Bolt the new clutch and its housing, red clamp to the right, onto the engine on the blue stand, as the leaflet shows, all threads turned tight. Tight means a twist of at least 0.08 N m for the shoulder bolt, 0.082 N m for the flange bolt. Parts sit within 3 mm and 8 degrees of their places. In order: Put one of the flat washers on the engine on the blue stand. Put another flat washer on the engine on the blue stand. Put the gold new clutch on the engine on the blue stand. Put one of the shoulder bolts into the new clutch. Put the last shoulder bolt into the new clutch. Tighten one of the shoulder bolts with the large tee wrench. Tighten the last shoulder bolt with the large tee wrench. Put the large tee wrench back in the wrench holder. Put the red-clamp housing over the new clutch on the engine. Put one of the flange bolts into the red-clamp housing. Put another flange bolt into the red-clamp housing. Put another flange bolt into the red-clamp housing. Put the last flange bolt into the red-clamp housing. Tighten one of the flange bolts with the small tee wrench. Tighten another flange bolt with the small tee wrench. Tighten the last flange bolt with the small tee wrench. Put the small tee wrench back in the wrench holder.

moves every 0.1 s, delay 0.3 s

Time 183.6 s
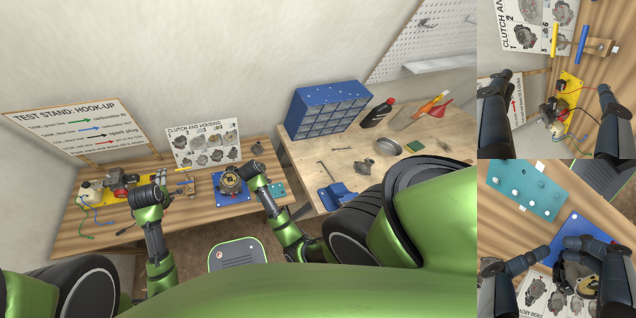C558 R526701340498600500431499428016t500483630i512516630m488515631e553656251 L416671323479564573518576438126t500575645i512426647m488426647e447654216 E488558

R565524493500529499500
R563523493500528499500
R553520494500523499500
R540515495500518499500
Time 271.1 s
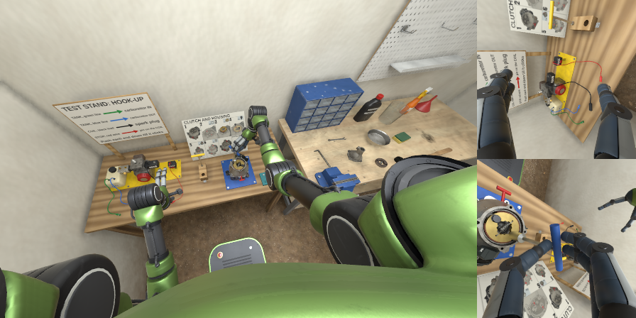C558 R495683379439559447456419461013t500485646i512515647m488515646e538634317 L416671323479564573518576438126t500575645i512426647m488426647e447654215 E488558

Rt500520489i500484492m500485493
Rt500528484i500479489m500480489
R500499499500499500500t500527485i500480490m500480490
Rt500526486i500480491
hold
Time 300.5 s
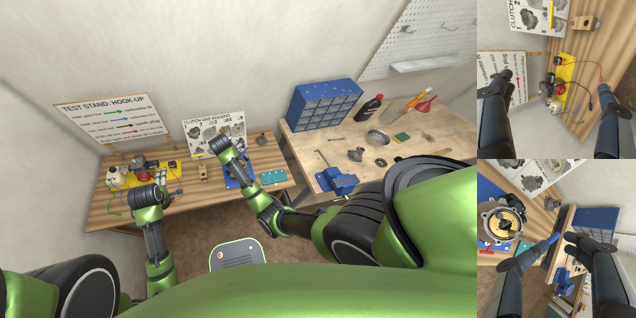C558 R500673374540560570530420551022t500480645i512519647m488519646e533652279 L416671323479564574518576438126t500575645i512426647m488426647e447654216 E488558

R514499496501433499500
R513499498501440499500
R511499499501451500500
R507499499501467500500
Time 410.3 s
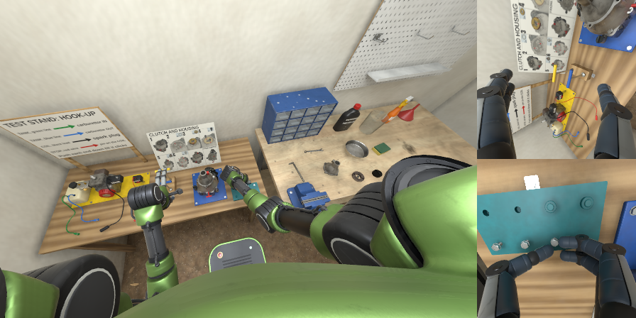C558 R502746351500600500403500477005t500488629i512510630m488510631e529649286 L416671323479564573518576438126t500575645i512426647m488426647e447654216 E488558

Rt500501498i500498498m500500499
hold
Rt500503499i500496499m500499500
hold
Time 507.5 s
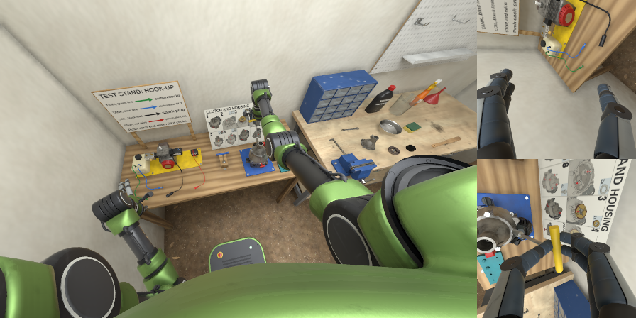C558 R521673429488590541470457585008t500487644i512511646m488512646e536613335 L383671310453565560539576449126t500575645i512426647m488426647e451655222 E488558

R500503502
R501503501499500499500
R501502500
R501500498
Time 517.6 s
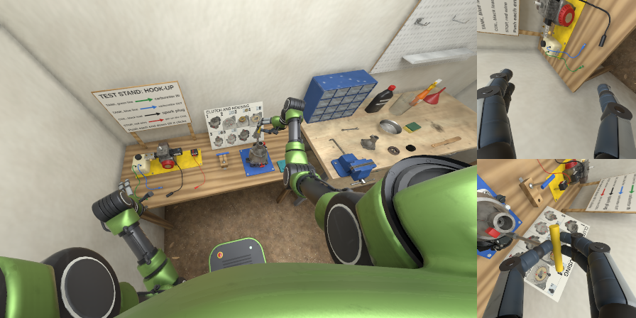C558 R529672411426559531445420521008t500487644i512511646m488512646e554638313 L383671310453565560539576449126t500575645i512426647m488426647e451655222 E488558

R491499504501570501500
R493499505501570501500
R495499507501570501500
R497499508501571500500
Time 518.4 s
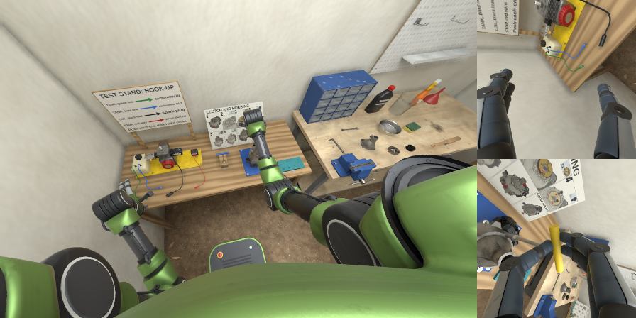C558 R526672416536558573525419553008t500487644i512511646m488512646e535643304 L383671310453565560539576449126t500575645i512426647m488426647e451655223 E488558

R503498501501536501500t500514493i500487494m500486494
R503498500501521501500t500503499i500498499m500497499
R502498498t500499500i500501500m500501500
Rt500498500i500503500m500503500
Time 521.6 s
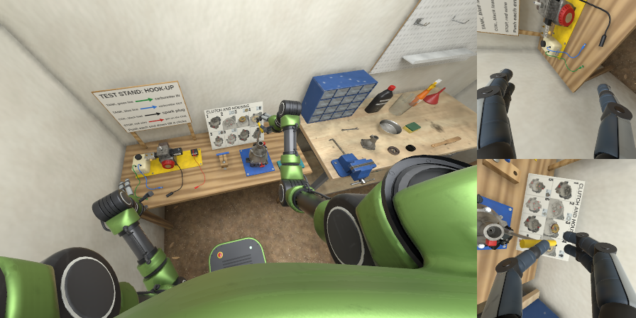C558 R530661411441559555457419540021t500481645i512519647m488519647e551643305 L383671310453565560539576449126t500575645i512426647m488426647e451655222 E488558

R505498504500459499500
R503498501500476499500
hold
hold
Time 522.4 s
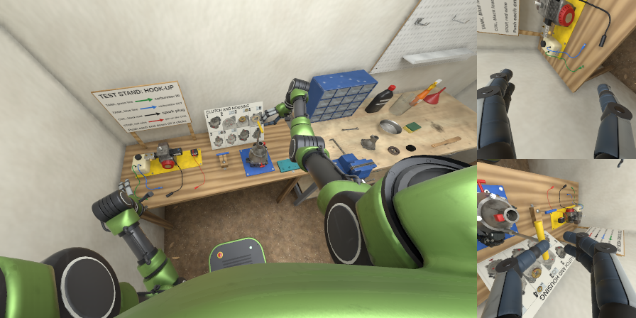C558 R534661412421559482443419487021t500481645i512519647m488519647e558616333 L383671310453565560539576449126t500575645i512426647m488426647e451655222 E488558

R497523498500498500500
R496524497500498500500t500503500i500496500m500496500
R494521496500498500500t500504500i500495500m500495500
R492516496i500495500m500495500
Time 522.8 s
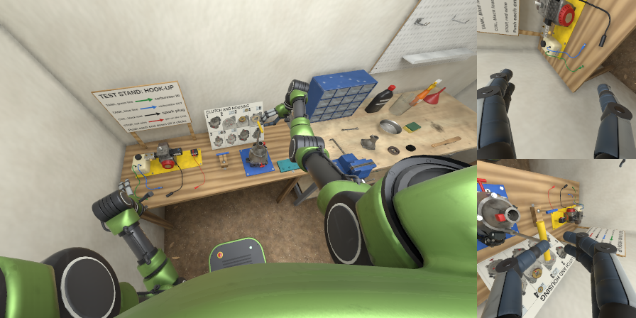C558 R534664412421559482443419486021t500481645i512519647m488519647e558616334 L383671310453565560539576449126t500575645i512426647m488426647e451655222 E488558

R493509497t500504500i500495500m500495500
Rt500504500i500495500m500495500
Rt500499501i500499500m500499500
R499500498500502500500t500508496i500492496m500492496
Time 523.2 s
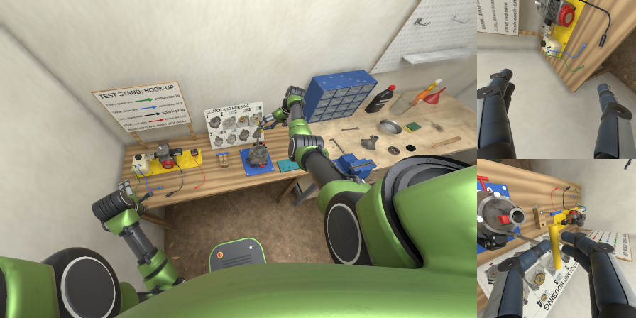C558 R532671412422559480443419485014t500484645i512515647m488515647e557616334 L383671310453565560539576449126t500575645i512426647m488426647e451655222 E488558

R499500498500508500500t500519490i500484492m500484492
R498500497500517500500t500526485i500479490m500479490
R496500495500532500500
R494499493500546500500t500524487
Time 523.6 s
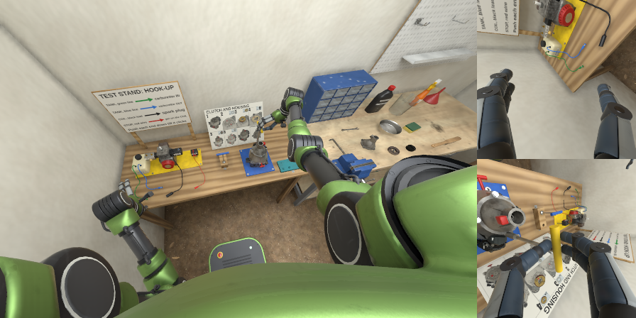C558 R531672412421559481443419486009t500486645i512512646m488512646e557617333 L383671310453565560539576449126t500575645i512426647m488426647e451655222 E488558

R492499492501557500500
R491499493501564501500
R490499495501568501500
R489499498500570501500
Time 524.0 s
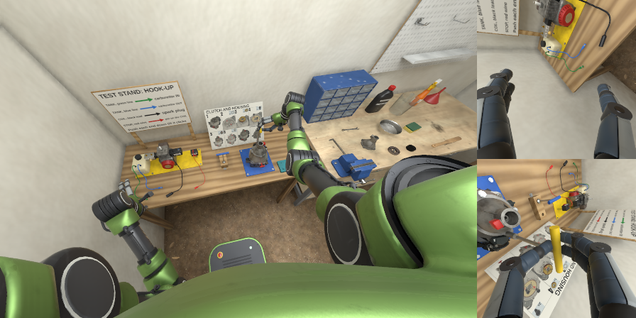C558 R530672411420559506441419504007t500487644i512511646m488512646e556629322 L383671310453565560539576449126t500575645i512426647m488426647e451655221 E488558

R489499501500570501500
R490499503501570501500
R492499504501570501500
R494499506501571501500
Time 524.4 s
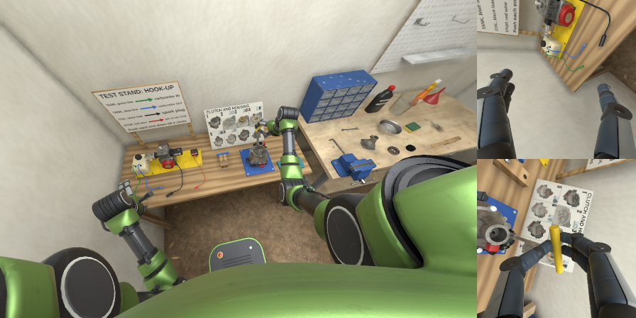C558 R527672412453559566465419547007t500487644i512511646m488512646e547646299 L383671310453565560539576449126t500575645i512426647m488426647e451655222 E488558

R496499507501571501500
R497499508501571501500
R499499508501568501500
R500499508500565501500
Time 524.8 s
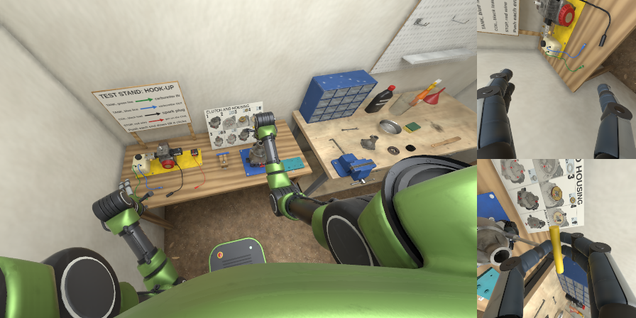C558 R526672415508558581505419558007t500487644i512511646m488512646e541647298 L383671310453565560539576449126t500575645i512426647m488426647e451655222 E488558

R502499506500558501500
R503498503500547501500
R503498501500532501500t500513494i500489495m500488495
R502498499500517501500t500501500i500499500m500499500
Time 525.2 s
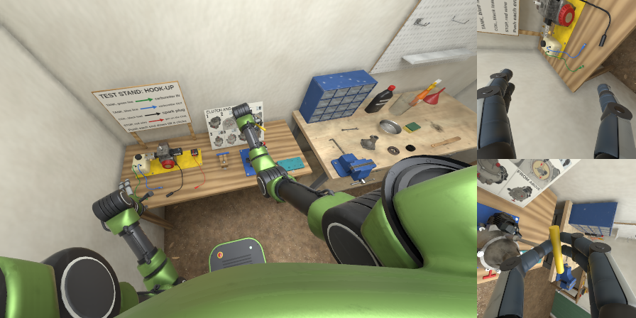C558 R527673417563558551545418536007t500487644i512511646m488512646e529634314 L383671310453565560539576449126t500575645i512426647m488426647e451655222 E488558

Rt500499500i500501500m500501500
Rt500498500i500503500m500503500
Rt500498500i500503500m500503500
hold
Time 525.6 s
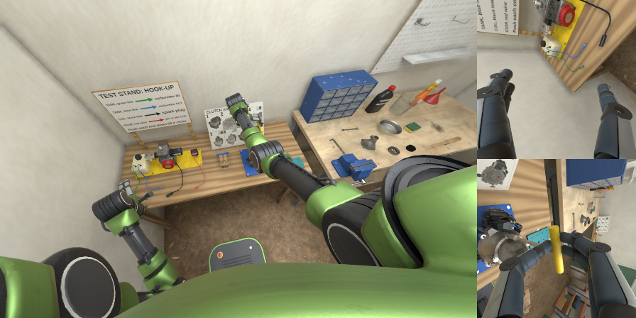C558 R528672417580558518556418513010t500486644i512512646m488513646e523617328 L383671310453565560539576449126t500575645i512426647m488426647e451655221 E488558

Rt500499499i500502500
Rt500499500i500503500m500503500
Rt500498501i500503500
R501499498t500498501
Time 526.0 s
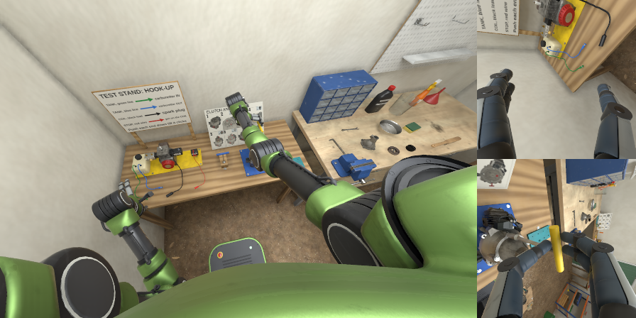C558 R528672418579558518557419512015t500484644i512515646m488516646e523617329 L383671310453565560539576449126t500575645i512426647m488426647e451655222 E488558

Rt500498501i500502500
R500498498
R498495498m500501500
R494490497500499500500t500499500
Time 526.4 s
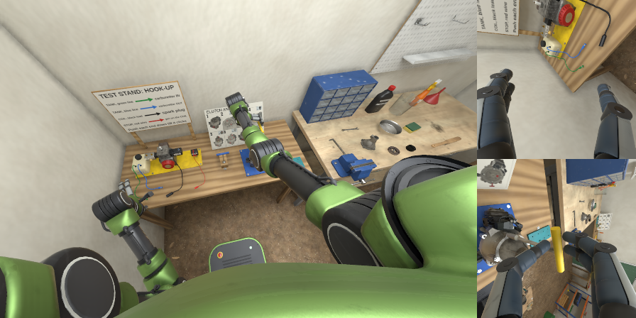C558 R528672418579558518557419513020t500481645i512518646m488518646e523617329 L383671310453565560539576449126t500575645i512426647m488426647e451655222 E488558

R492483496500496500500
R493475495500490500500
R496472493500479500500
R499477489500464499500
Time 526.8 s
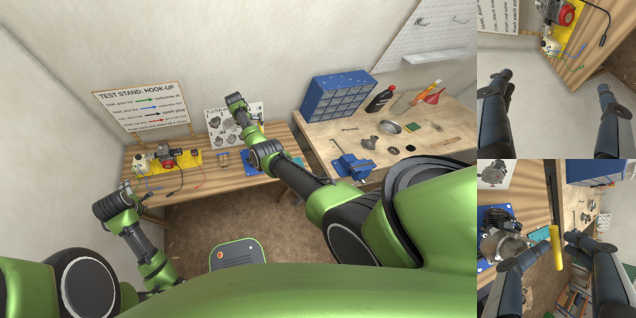C558 R526670417579558519557419513022t500480645i512519646m488519646e523618328 L383671310453565560539576449126t500575645i512426647m488426647e451655222 E488558

R501486486500451499500
R504493483500440499500
R507497484500434499500
R510499485500431499500
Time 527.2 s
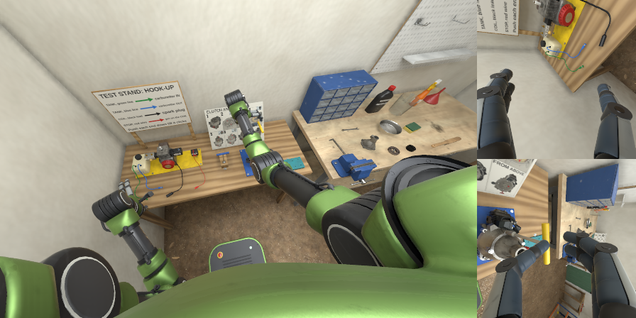C558 R525662416571559540551419528022t500480645i512519646m488519646e525626321 L383671310453565560539576449126t500575645i512426647m488426647e452655222 E488558

R512499487500430499500
R514499489500430499500
R514499492501430500500
R515499495501430500500
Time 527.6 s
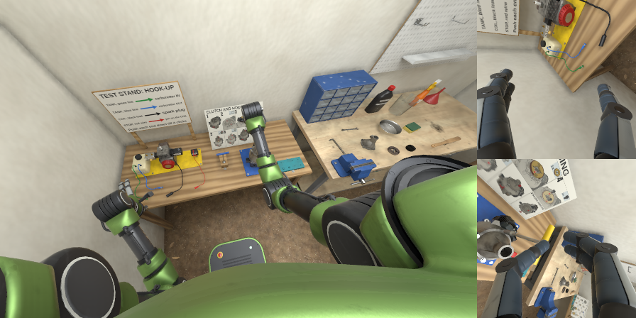C558 R525661412524559577517419556022t500480645i512519646m488519646e536643303 L383671310453565560539576449126t500575645i512426647m488426647e451655222 E488558

R515499498500430500500
R516499501500429500500
R515499504500430500500
R514498507500431500500
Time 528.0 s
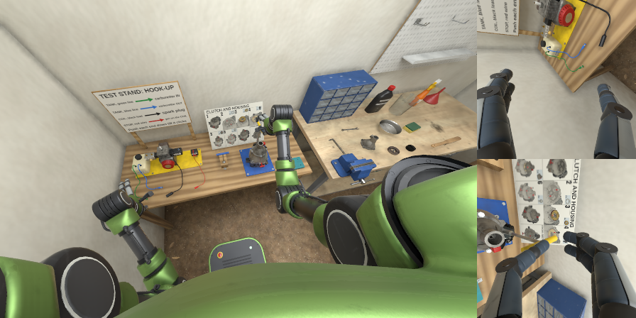C558 R528661410460558570471419550022t500480645i512519646m488519646e547647298 L383671310453565560539576449126t500575645i512426647m488426647e451655222 E488558

R511498508500436499500
R508497507501447499500
R504498503500461499500
R502498500500478499500
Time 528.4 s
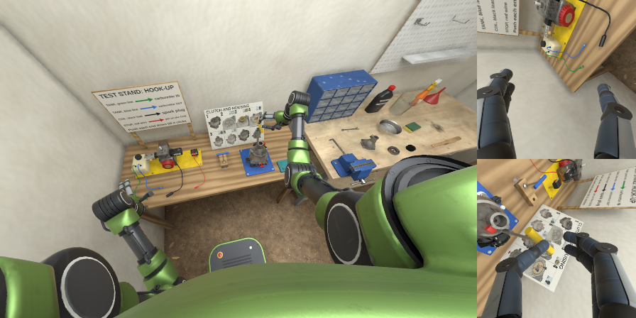C558 R532662411421558519443419513022t500480645i512519646m488519646e555635316 L383671310453565560539576449126t500575645i512426647m488426647e451655222 E488558

R500498498500490499500
hold
hold
hold
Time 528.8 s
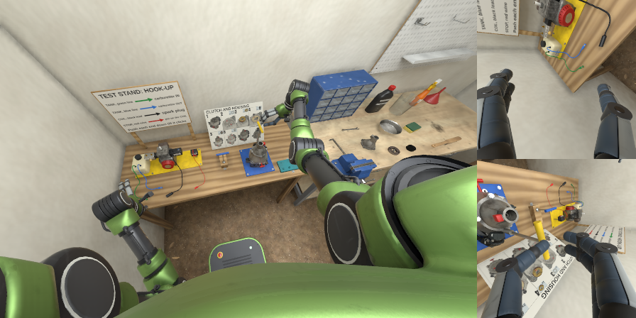C558 R534661412421559484443419488022t500480645i512519646m488519646e558618332 L383671310453565560539576449126t500575645i512426647m488426647e451655221 E488558

R499508499500499500500
R499516499500498500500
R498523499500497500500
R497524499500497500500t500504500i500497500m500496500
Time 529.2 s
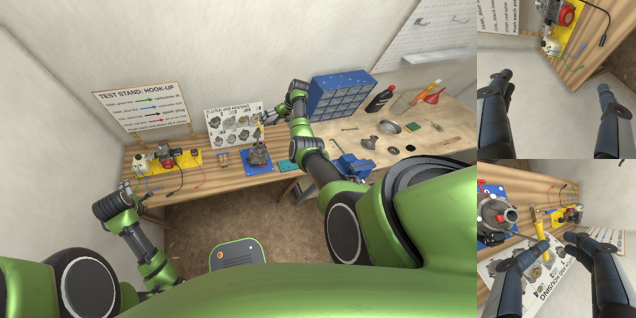C558 R534661412421559483442419487022t500480645i512519646m488519646e558617333 L383671310453565560539576449126t500575645i512426647m488426647e451655222 E488558

R494520498i500496500
R492515497t500504500m500496500
R493509496501499500500t500504500i500496500m500495500
Rt500504500i500496500
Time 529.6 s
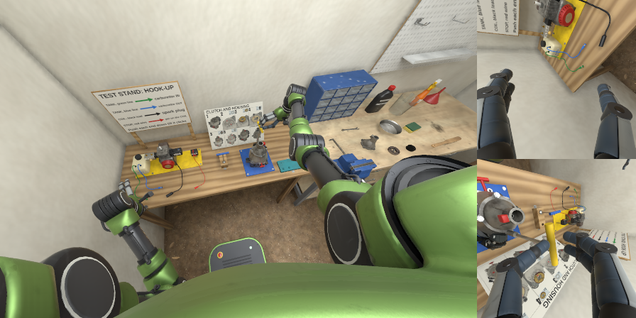C558 R533669412422559480443419486019t500482645i512518646m488518646e558615334 L383671310453565560539576449126t500575645i512426647m488426647e451655222 E488558

Rt500504500m500495500
R500499498500502500500t500504498m500496498
R499499498500508500500t500514493i500489496m500488495
R498500497500517500500t500523487i500482492m500481491
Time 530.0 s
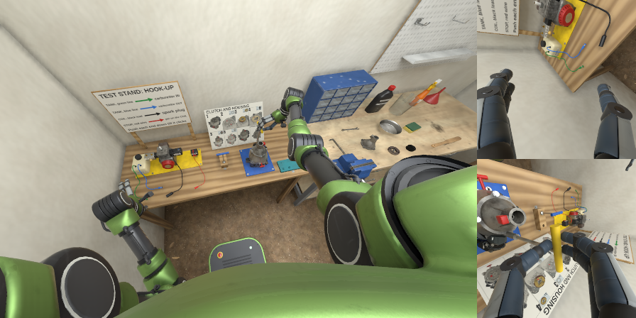C558 R531672412422559479443419484011t500486646i512514647m488514647e557615335 L383671310453565560539576449126t500575645i512426647m488426647e451655222 E488558

R496500495500532500500t500525485i500480490m500479490
R495499493500544500500t500525486i500480490m500479490
R493499492500555501500t500524487
R491499493500563501500
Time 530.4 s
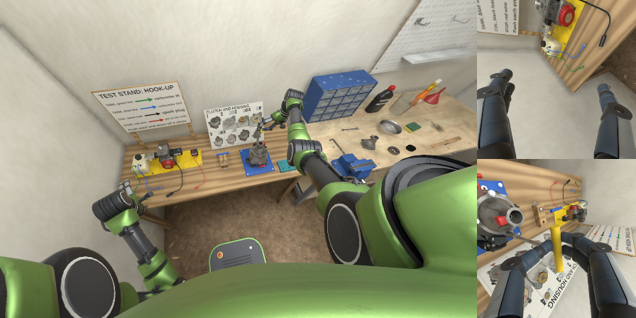C558 R531672411420559489442419491008t500488644i512513646m488513646e557619331 L383671310453565560539576449126t500575645i512426647m488426647e451655221 E488558

R489499496500568501500
R489499498500570501500
R489499500500570501500
R491499502501570501500
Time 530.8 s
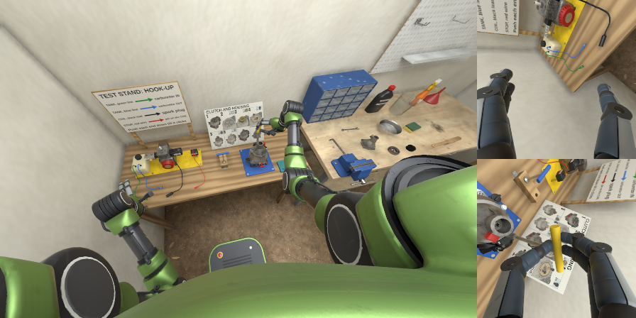C558 R528673411429559539448419528007t500488644i512512646m488513646e553638312 L383671310453565560539576449126t500575645i512426647m488426647e451655222 E488558

R492499504501570501500
R494499506501570500500
R495499507500571501500
R497499508500571501500
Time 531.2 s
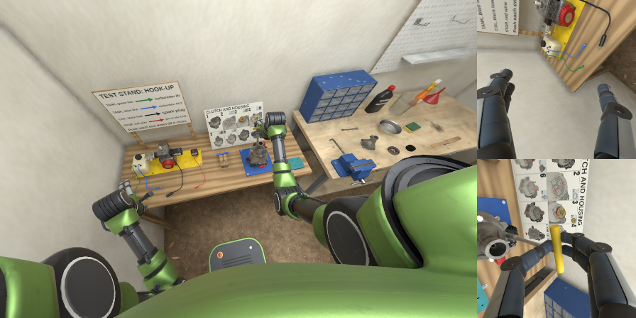C558 R526673413480559579485419557007t500488644i512512646m488513646e546647297 L383671310453565560539576449126t500575645i512426647m488426647e451655222 E488558

R498499508500569501500
R500499508500566500500
R501498506500559500500
R503498504500548501500
